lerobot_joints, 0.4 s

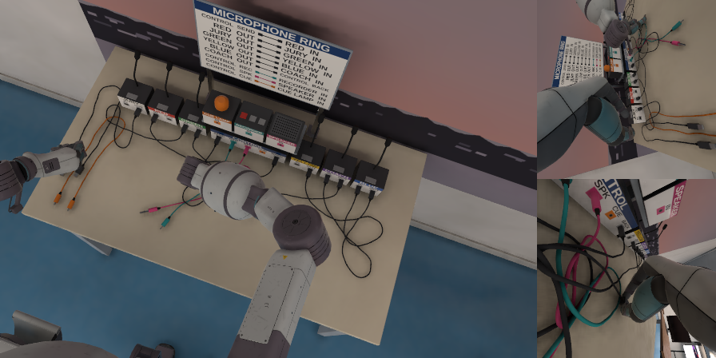R joints 90 8 -120 77 63 -110 115, 633 -81 20, -35 -49 -80, 66 -73 15, 1, tips 18 42 153, 25 72 154, 8 55 80. L joints 119 96 -130 127 34 -23 -12, 552 457 215, 61 36 -70, -50 86 1, 12, tips 21 -35 153, 23 -81 154, 8 -54 93. Torso joints 545. Base. Camera 218 -181 1477, 34 5 -94, 34 -94 7
{"right_j1.pos": 89.9, "right_j2.pos": 7.6, "right_j3.pos": -120.1, "right_j4.pos": 77.0, "right_j5.pos": 62.9, "right_j6.pos": -109.9, "right_j7.pos": 115.2, "right_grip.pos": 1, "right_thumb_x.pos": 18.0, "right_thumb_y.pos": 41.9, "right_thumb_z.pos": 152.7, "right_index_x.pos": 24.9, "right_index_y.pos": 71.6, "right_index_z.pos": 154.4, "right_middle_x.pos": 8.4, "right_middle_y.pos": 54.5, "right_middle_z.pos": 80.2, "left_j1.pos": 119.0, "left_j2.pos": 96.4, "left_j3.pos": -130.3, "left_j4.pos": 127.3, "left_j5.pos": 33.6, "left_j6.pos": -23.3, "left_j7.pos": -11.7, "left_grip.pos": 10, "left_thumb_x.pos": 20.7, "left_thumb_y.pos": -35.4, "left_thumb_z.pos": 153.3, "left_index_x.pos": 23.1, "left_index_y.pos": -80.5, "left_index_z.pos": 154.4, "left_middle_x.pos": 8.3, "left_middle_y.pos": -54.3, "left_middle_z.pos": 92.5, "t1.pos": 545.2, "forward.pos": 0.0, "left.pos": 0.0, "turn_left.pos": 0.0}

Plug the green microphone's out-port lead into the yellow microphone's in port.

{"right_j1.pos": 93.6, "right_j2.pos": 9.1, "right_j3.pos": -122.2, "right_j4.pos": 83.9, "right_j5.pos": 58.7, "right_j6.pos": -108.1, "right_j7.pos": 111.4, "right_grip.pos": 0, "right_thumb_x.pos": 22.4, "right_thumb_y.pos": 49.9, "right_thumb_z.pos": 150.8, "right_index_x.pos": 24.9, "right_index_y.pos": 65.6, "right_index_z.pos": 152.4, "right_middle_x.pos": 8.4, "right_middle_y.pos": 55.6, "right_middle_z.pos": 78.5, "left_j1.pos": 119.0, "left_j2.pos": 96.4, "left_j3.pos": -130.3, "left_j4.pos": 127.3, "left_j5.pos": 33.6, "left_j6.pos": -23.3, "left_j7.pos": -11.7, "left_grip.pos": 10, "left_thumb_x.pos": 20.9, "left_thumb_y.pos": -35.5, "left_thumb_z.pos": 153.3, "left_index_x.pos": 23.0, "left_index_y.pos": -81.1, "left_index_z.pos": 154.4, "left_middle_x.pos": 8.2, "left_middle_y.pos": -54.4, "left_middle_z.pos": 92.7, "t1.pos": 545.1, "forward.pos": 0.0, "left.pos": 0.0, "turn_left.pos": 0.0}
